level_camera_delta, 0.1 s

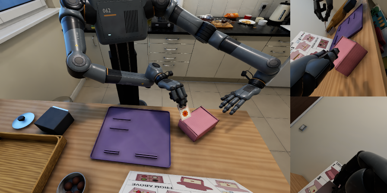R 159 444 376, 37 65 -66, 32 -76 -57, 0, tips 17 40 123, 24 55 124, 6 52 125, -13 42 59. L 460 542 429, -7 96 -27, 88 19 43, 28, tips 58 -103 74, 33 -142 96, 6 -153 101, -22 -144 97. Camera 1481, 0 73 69, 100 1 0

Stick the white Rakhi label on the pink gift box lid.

R556509498504496501501t500504499i500497499m500498499r500500500 L500500500500500500499t499499500i500500500r500500500
